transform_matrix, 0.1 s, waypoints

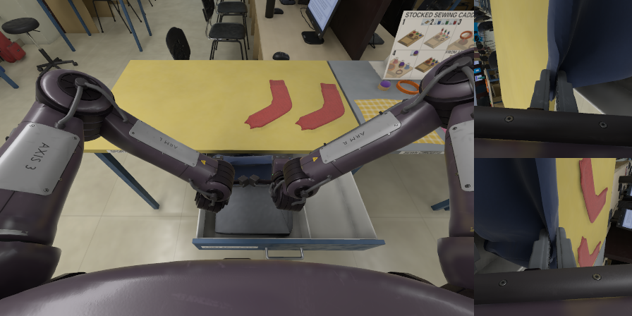R 497 -136 186, 87 -1 -50, 50 0 87, 7. L 497 64 186, 87 -1 -50, -50 0 -87, 7. Base. Head 0 55. Camera 128 -1 739, 57 0 -82, 0 -100 0
right matrix: 0.010 0.498 0.867 0.497 1.000 -0.002 -0.010 -0.136 -0.003 0.867 -0.498 0.186; gripper: 0.007
left matrix: -0.008 -0.497 0.868 0.497 -1.000 0.000 -0.009 0.064 0.004 -0.868 -0.497 0.186; gripper: 0.007
base: 0.000 0.000 0.000
head: -0.001 0.961

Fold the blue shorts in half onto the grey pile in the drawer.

right matrix: 0.010 0.500 0.866 0.455 1.000 -0.007 -0.008 -0.136 0.002 0.866 -0.500 0.174; gripper: 0.005
left matrix: -0.008 -0.503 0.864 0.455 -1.000 0.005 -0.007 0.065 -0.001 -0.864 -0.503 0.172; gripper: 0.000
head: -0.002 0.958
